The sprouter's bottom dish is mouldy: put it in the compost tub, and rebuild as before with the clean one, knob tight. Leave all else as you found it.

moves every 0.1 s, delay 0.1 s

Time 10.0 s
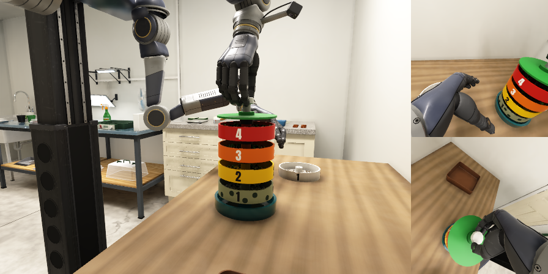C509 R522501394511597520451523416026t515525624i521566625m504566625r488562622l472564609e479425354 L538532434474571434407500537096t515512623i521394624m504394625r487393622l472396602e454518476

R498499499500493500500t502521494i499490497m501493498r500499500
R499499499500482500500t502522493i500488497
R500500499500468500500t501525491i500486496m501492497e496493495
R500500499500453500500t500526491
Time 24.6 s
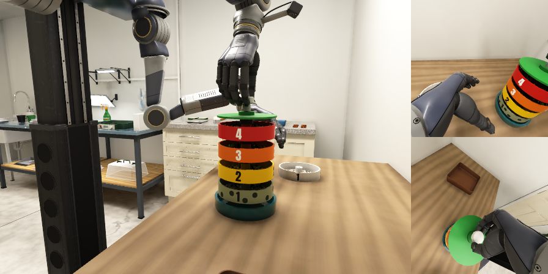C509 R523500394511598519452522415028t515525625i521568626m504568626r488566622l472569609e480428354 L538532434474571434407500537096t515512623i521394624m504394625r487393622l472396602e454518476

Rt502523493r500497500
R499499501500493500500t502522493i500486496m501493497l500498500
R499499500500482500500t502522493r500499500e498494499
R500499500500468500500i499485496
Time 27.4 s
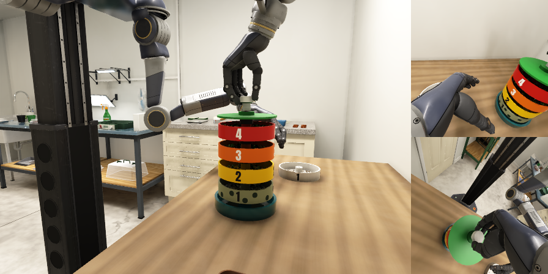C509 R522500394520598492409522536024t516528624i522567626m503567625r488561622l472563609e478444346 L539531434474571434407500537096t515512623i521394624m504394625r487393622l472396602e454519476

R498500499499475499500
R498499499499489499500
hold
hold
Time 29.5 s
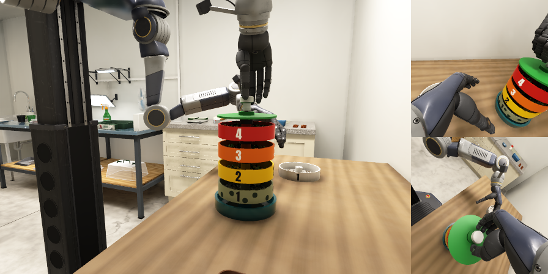C509 R522500395493597478530523592039t515520624i521573625m504573625r488574622l472576609e464442328 L538531433474571434407500537096t515512623i521394624m504394625r487393622l472396602e454518476

R501500500501550499500e495474499
R501499500500548500500
R500499500500548500500
R500500500500549500500
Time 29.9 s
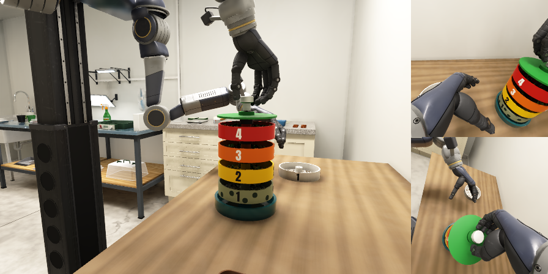C509 R522500395480597489586523546039t515520624i521573625m504573625r488574622l472576609e462431328 L538532433474571434407500537096t515512623i521394624m504394625r487393622l472396602e454518476

R500499499500550500500e513496514
R500499499500553499500
R500500498500556499500e519497523
R499500498500557500500
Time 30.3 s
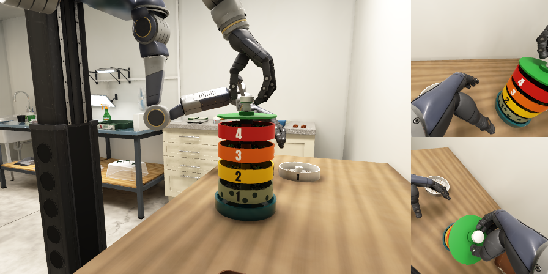C509 R522500395478597505594522474039t515520624i521573625m504573625r488574622l472576609e467427334 L538531434474571434407500537096t515512623i521394624m504394625r487393622l472396602e454518476

R498499499500557500500e519500526
R497500499501557500500e517498527
R498499498500557500500e514500524
R497499499500557500500
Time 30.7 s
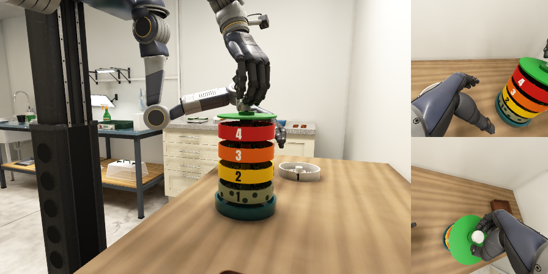C509 R523500395491597520540522411039t515520624i521573625m504573625r488574622l472576609e475426345 L538532434474571434407500537096t515512623i521394624m504394625r487393622l472396602e454518476

R497500499500555500500e511510517
R497500499500544500500
R497500500500532500500e504496511
R498500500500517500500
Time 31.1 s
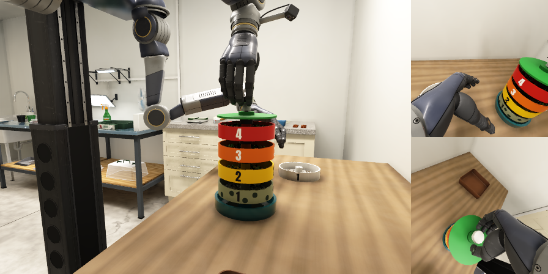C509 R523500394508598521465522409039t515520624i521573625m504573625r488574622l472576609e479429352 L539532434474571434407500537096t515512623i521394624m504394625r487393622l472396602e454518476

R499498499500505499500
hold
hold
Rt500504500i500495500m500496500r500495500l500496500
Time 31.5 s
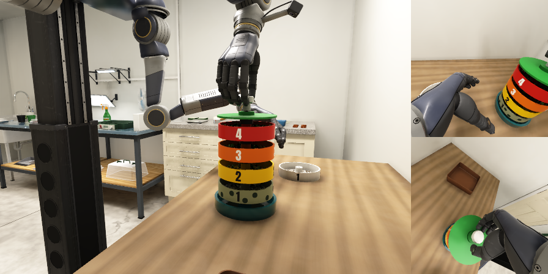C509 R523500394511597519451522416039t515520624i521573625m504573625r488574622l472576609e480427354 L538532434474571434407500537096t515512623i521394624m504394625r487393622l472396602e454518476

Rt500505500m500495500
Rt500505500i500495500m500495500r500494500l501495500
Rt500504500i500494500m500495500r500494500l501495500
Rt500504500i500499500m500499500r500494500l500495500
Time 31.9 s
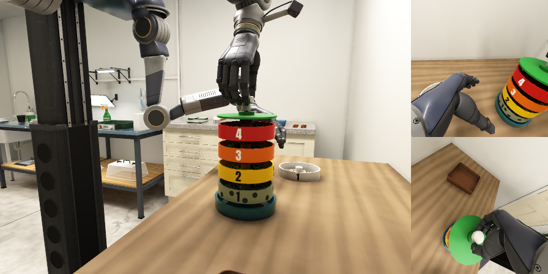C509 R523500394511597519452522415030t515524624i521569626m504569626r488569622l472572609e480427354 L538532434474571434407500537096t515512623i521394624m504394625r487393622l472396602e454518476

Rr500494500l500495500
R499500501t501510498i499493498m501497499l500495500
Rt502521493i499486496m501493497
R498500500500498500500t503529489i499481494m501489496
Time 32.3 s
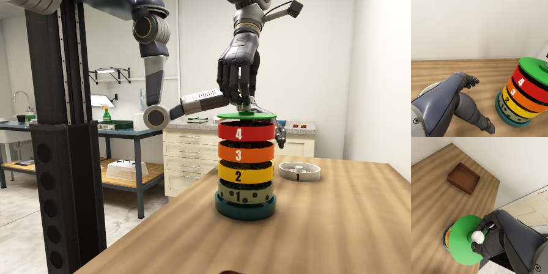C509 R523500394511597519452522415027t515527624i521568626m504569626r488562622l472566609e480427354 L538532434474571434407500537096t515512623i521394624m504394625r487393622l472396602e454518476

R499500500500488500500
R499499500500475500500m500489497r500499500l500499500e497493497
R500499500500460500500i499481494
R501500501500449500500t501527490e491490487
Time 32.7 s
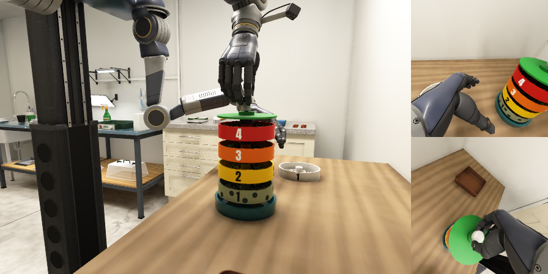C509 R523500394507598521469522407024t517529624i522567625m504568625r488562622l473563609e479426353 L538532434474571434407500537096t515512623i521394624m504394625r487393622l472396602e454518476

R501500501501444500500
R500500502501443500500e486493478
R500500502500443500500
R499500503500443500500e482499474
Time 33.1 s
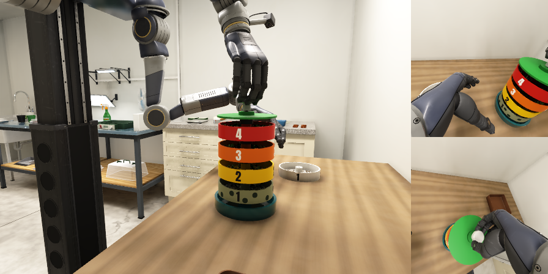C509 R523500395489597519547522414024t516529624i522567625m503567626r488561622l472563609e474422346 L538532434474571434407500537096t515512623i521394624m504394625r487393622l472396602e454518476

R498500503500443500500
R498500503500443501500e481507473
R497500503501446501500
R497500502501449500500e486516480
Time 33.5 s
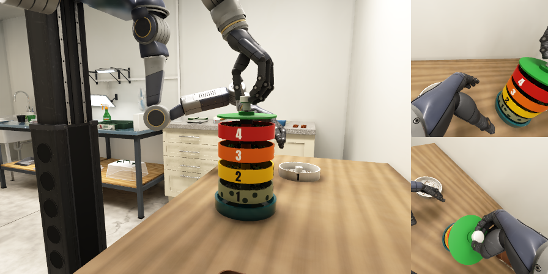C509 R523500395478597503596522481024t516529624i522566625m503567626r488561622l472563609e466423334 L538532433474571434407500537096t515512623i521394624m504394625r487393622l472396602e454518476

R497500502500450500500
R497500502500451500500
R497500501500452501500e499527493
R497500501499451501500e504532499
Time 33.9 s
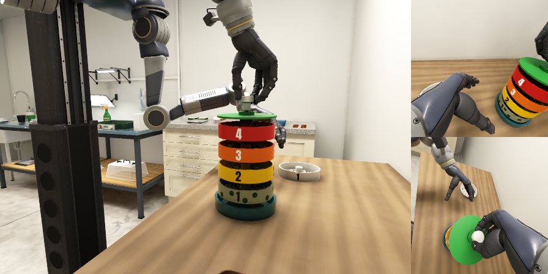C509 R522500395481598488582522553024t516528624i522566625m503567626r488561622l472563609e462432327 L538532433474571434407500537096t515512623i521394624m504394625r487393622l472396602e454518476

R496500501499449500500
R496500500500446500500
R496500499500444500500
R497500499499442500500
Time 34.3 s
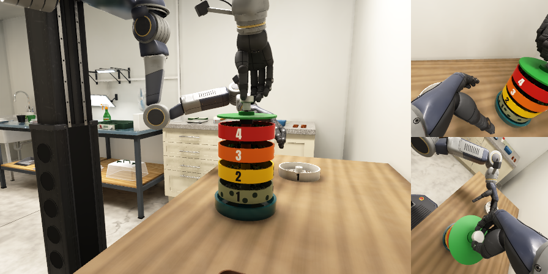C509 R522500395495597478522522595024t516528624i522566625m503567626r488561622l472563609e465444329 L538532433474571434407500537096t515512623i521394624m504394625r487393622l472396602e454517476

R497500499499442500500e522500526
R497500498499442500500e523489528
R498500498499442500500t501528489i498483495
R498500498499443500500e518492528
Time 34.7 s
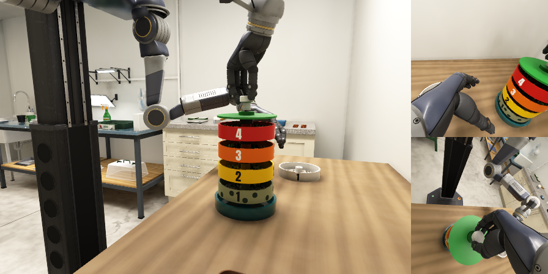C509 R522500394514598483441522577023t516528624i522566625m503567626r488561622l472563609e473445339 L538532433474571434407500537096t515512623i521394624m504394625r487393622l472396602e454518476

R499500498499445500500
R499500498499454499500
R499500499499467499500e507495513
R499500500499482499500
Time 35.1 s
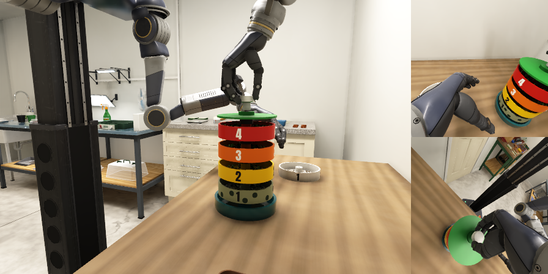C509 R522500394522598498403522512024t516528624i522566626m503566626r488561622l472563609e479443349 L538532434474571434407500537096t515512623i521394624m504394625r487393622l472396602e454518476

R499500500499494499500
hold
hold
R499500501499501499500t499515496i499492498m501495499
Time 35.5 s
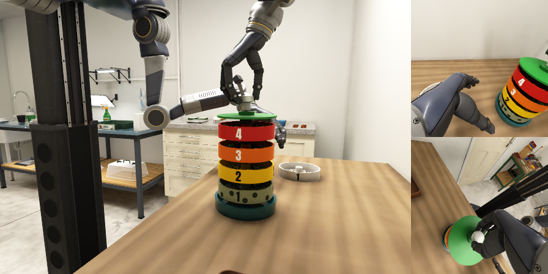C509 R522500394521598501402521496024t516528624i522566626m503566625r488561622l472563609e480442350 L538532433474571434407500537096t515512623i521394624m504394625r487393622l472396602e454518476

R499500501499503499500t500499500i500499500m500499500
Rt500498500i500501500m500501500r500502500l500502500
R499500500500505498500t500498500i500503500m500503500r500503500l500503500
R499500500500515498500t500498500i500504500m500505500r500505500l500505500
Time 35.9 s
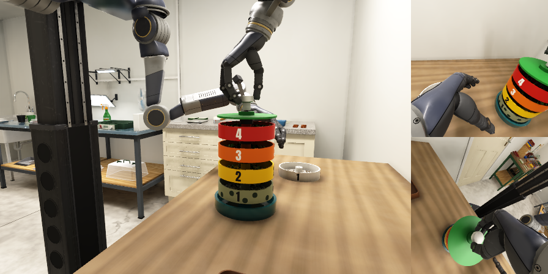C509 R522500394522598500402522499028t516525624i522567626m503567626r488562622l472564609e480442350 L538532434474571434407500537096t515512623i521394624m504394625r487393622l472396602e454518476

R499500501500526499500t500494500i500507500m500507500r500511500l500511500e497502492
R499500501499540500500t499495500m500504500r500510500l500511500
R499499501499551499500t499497500i499503500l500508500e489504480
R499499502500556499500
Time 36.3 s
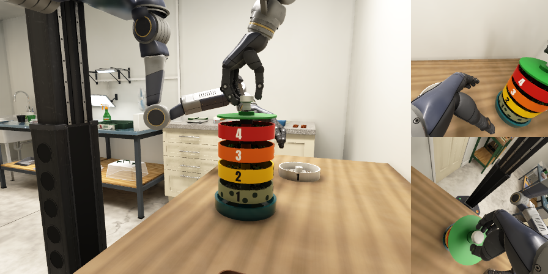C509 R522500394520597489413523545039t516520624i522574626m503573626r488572622l472575610e478444346 L538532434474571434407500537096t515512623i521394624m504394625r487393622l472396602e454518476

R499499501501557499500e482504473
R499499501501557499500m501500500
R500499502500557500500e481495476
R500499502500556500500
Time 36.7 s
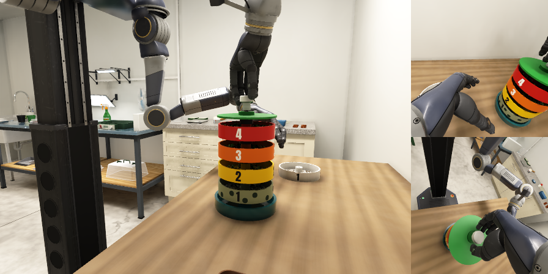C509 R522500395505597477479523595039t515520624i521574626m504573626r488574622l472576610e470445335 L538532433474571434407500537096t515512623i521394624m504394625r487393622l472396602e454518476

R501499501500556499500e482486482
R501499501500554499500 Le501498500
R500499500501551500500
R501500500501549500500
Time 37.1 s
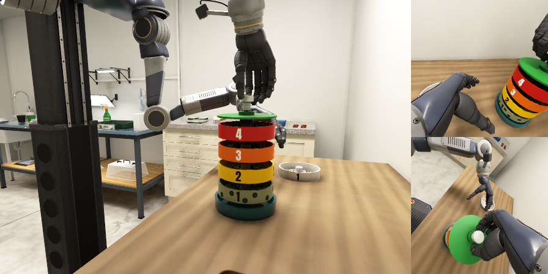C509 R522500395487597480556523579039t515520624i521574626m504573626r488574622l472576610e463438327 L538531433474571434407500537096t515512623i521394624m504394625r487393622l472396602e454519476

R501500500500548500500
R501499501500548499500e505476510
R500500500500549499500e509487512
R500499499501550500500
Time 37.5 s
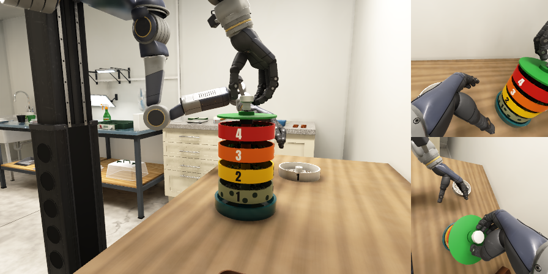C509 R522500395478597494595522521039t515520624i521574626m504573626r488574622l472576610e463428329 L538532433474571434407500537096t515512623i521394624m504394625r487393622l472396602e454518476

R500499499501553500500
R500499498500556500500
R499500498500557500500e520499526
R498500498500557500500
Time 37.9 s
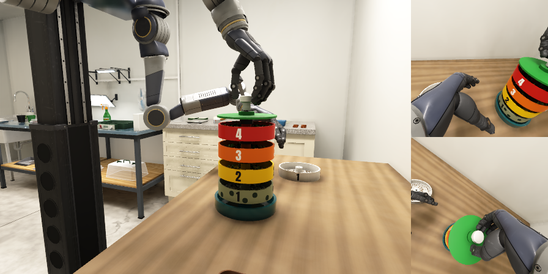C509 R523500395481597513581522445039t515520624i521574626m504573626r488574622l472576610e469426336 L538532433474571434407500537096t515512623i521394624m504394625r487393622l472396602e454518476

R498499499500557500500e517500526
R497500499500557500500e516500527
R497500499499557500500
R497500499500555500500e511510517
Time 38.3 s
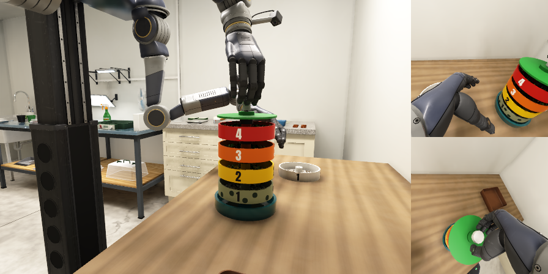C509 R523500395498598522510522403039t515520624i521574626m504573626r488574622l472576610e476426348 L538532434474571434407500537096t515512623i521394624m504394625r487393622l472396602e454518476

R497500499500545499500
R497500499500532500500e504496511
R498499500500517500500
hold
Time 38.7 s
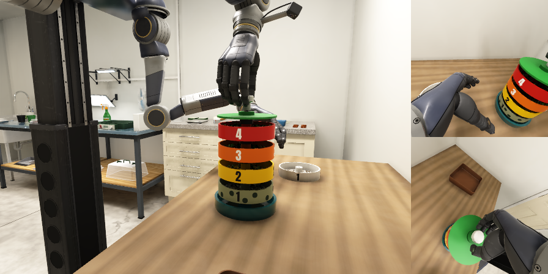C509 R523500394511598519453522415039t515520624i521574626m504573626r488574622l472576610e480428354 L538532434474571434407500537096t515512623i521394624m504394625r487393622l472396602e454518476

hold
hold
Rt500504500i500494499m500495499r500495500l500497500
Rt500505500i500493500m500494500l500496500
Rt500505500m500494500r500494500
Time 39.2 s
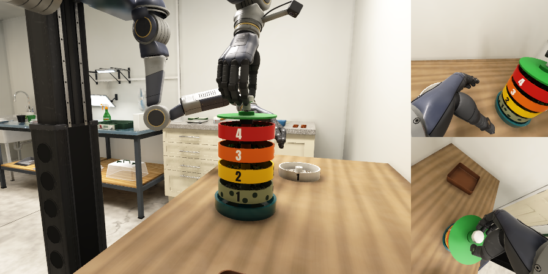C509 R523500394511598519451522415035t515521624i521571625m504571625r488571622l472575610e480427354 L538532434474571434407500537096t515512623i521394624m504394625r487393622l472396602e454518476

Rt500504500i500501500m500499500r500494500l500496500
Rt500504500i500501499m500501499r500494500l500496500
Rt500504500r500494500l500495500
Rt500504499i500496499m500497499r500498500l500494500
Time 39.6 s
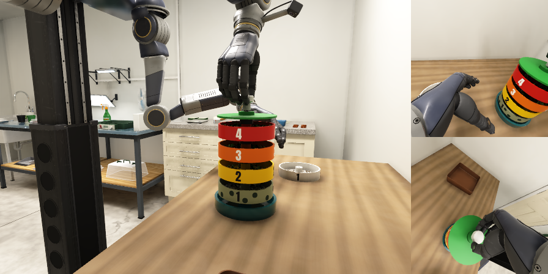C509 R523500394511598519452522415029t516526624i521570625m504570625r488564622l472570610e480427354 L538532434474571434407500537096t515512623i521394624m504394625r487393622l472396602e454518476

Rt501514496i500489498m500493498
Rt502524491i499483496m500490497
Rt502528489i499483495m500490497
R498499500500498500500i499483495m500490497r500499500
R499499500500488500500
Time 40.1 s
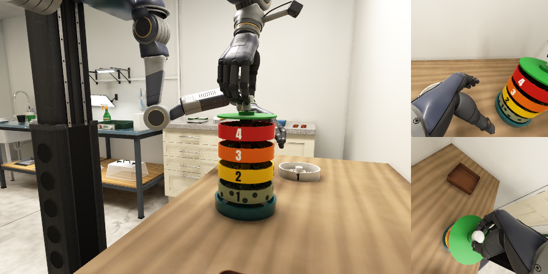C509 R523500394511598519452522415024t516529624i521568625m504568625r488563622l472565610e480427354 L538532434474571434407500537096t515512623i521394624m504394625r487393622l472396602e454518476

R499499500501475500500m501490497e497494496
R499499500501460500500
R500500500500448500500e491491486
R500499501500444500500
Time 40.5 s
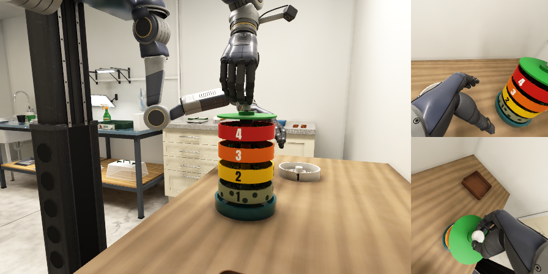C509 R523500395503598522486522403024t516529624i521568625m504568625r488562622l472565610e478425352 L538532434474571434407500537096t515512623i521394624m504394625r487393622l472396602e454518476

R500499501501443500500e485492478
R500500502501443500500
R499499502500443500500e482498474
R499499502501443500500
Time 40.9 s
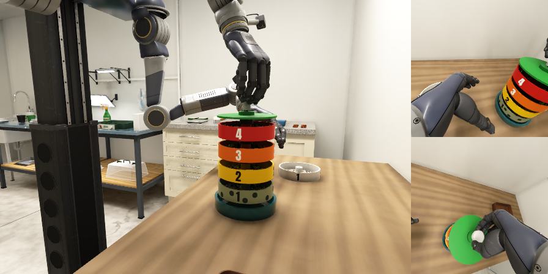C509 R523500395485598516564522427024t516529624i521568625m504568625r488562622l472565610e472422343 L538532434474571434407500537096t515512623i521394624m504394625r487393622l472396602e454518476

R499500502501443501500e481508473
R498499502500446500500
R497499502500449500500e487515481
R497499502500450501500
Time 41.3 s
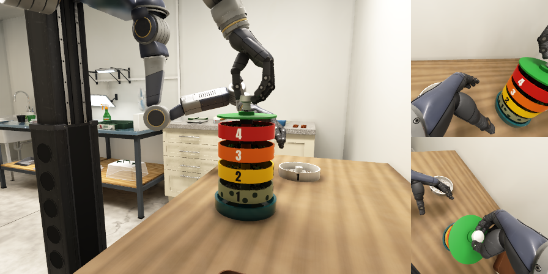C509 R522500395478598499598522501024t516529624i521568625m504568625r488562622l472565610e464424332 L538532433474571434407500537096t515512623i521394624m504394625r487393622l472396602e454518476

R497499502500451501500
R497499501500452500500e499525494
R497499501500451500500e504532499
R497499501499449501500
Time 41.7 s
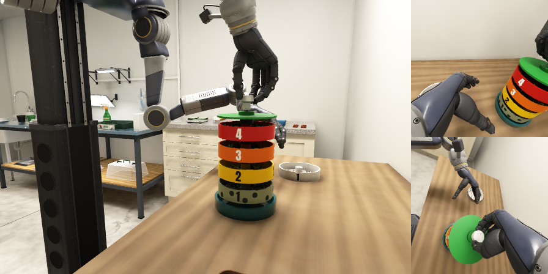C509 R522500395484597484571522567024t516529624i521568625m504568625r488562622l472565610e462434326 L538532433474571434407500537096t515512623i521394624m504394625r487393622l472396602e454518476

R497499501499446501500
R496499500500444500500
R496499500500443500500
R497499499499442500500e522500526
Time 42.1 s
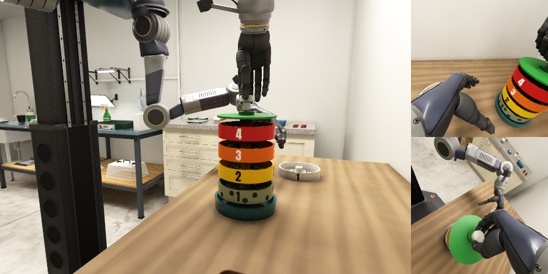C509 R522500395500598478501522598024t516529624i521568625m504568625r488562622l472565610e467446331 L538532433474571434407500537096t515512623i521394624m504394625r487393622l472396602e454517476

R497499499499442500500e522491528
R497499499499442500500e521488529
R498499498499442500500t500527490
R498499498499444499500
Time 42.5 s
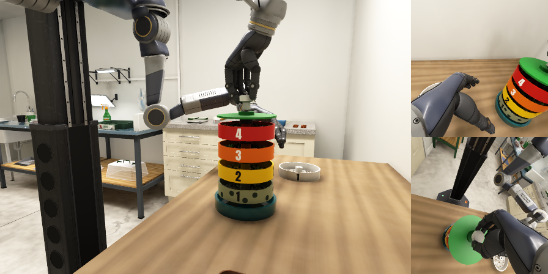C509 R522500394517598486425522563024t516529624i521567625m504567625r488562622l472565610e475444342 L538532434474571434407500537096t515512623i521394624m504394625r487393622l472396602e454518476

R499499498499455499500e511494519
R499499499499467500500
R499497499499482500500
R499495500
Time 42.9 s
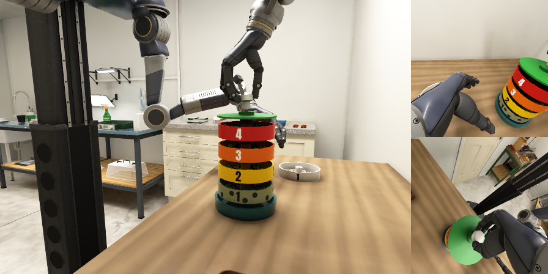C509 R522499394522598500402522501024t514529624i521567625m504568626r488562622l472565610e480442350 L538531434474571434407500537096t515512623i521394624m504394625r487393622l472396602e454517476

hold
hold
R499499499t504526490i499483495m501489496
hold
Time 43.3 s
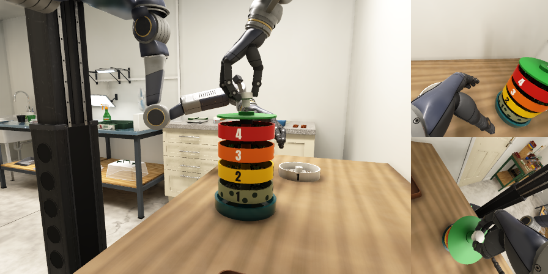C509 R522498394522598501402522496024t514529624i521567625m504568626r488562622l472565610e480442350 L538532434474571434407500537096t515512623i521394624m504394625r487393622l472396602e454518476

hold
hold
Lm500501500
Li498500500m500515500r500508501l500501501
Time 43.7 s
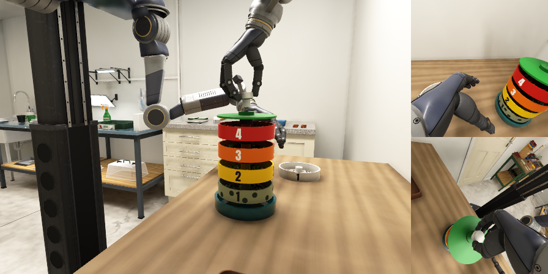C509 R522498394522598500403522496024t515529623i521567625m504568626r488562622l472565610e480441350 L538532434474571434407500537096t515512623i521394624m504394625r487393622l472396602e454518476

Li496500500m500547485r500538496l502520507
Li495500500m501556465r502563471l505552499
Lm502543453r502555450l507563472
Li498500500m502519463r502529451l505543452
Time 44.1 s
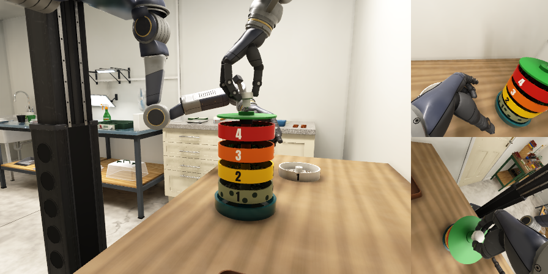C509 R522498394522598500403522496024t515529623i521567625m504568626r488562622l472565610e480441350 L538532434474571434407500537076t515512623i517395624m505446602r488445608l475432608e454518476

Lr501506471
hold
Lr501499497
R498497500500502499500e500494500 Lt500492501i499508501m500500499l501500498
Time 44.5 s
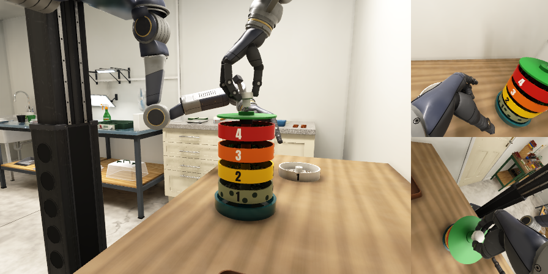C509 R522498394522598500403522496024t515529623i521567625m504568626r488562622l472565610e480441350 L538532434474571434407500537071t515512623i516395624m506456575r490460567l478461562e454518476

R498492500500505500500e500491500 Lt500488501i499511501r500500499
R497486498500509500500e498488497 Lt500487501i500512501
R494484494500515500500e494485491 Lt500489498i500513492l500500499
R487488484500521500500 Lt500489492i500513487
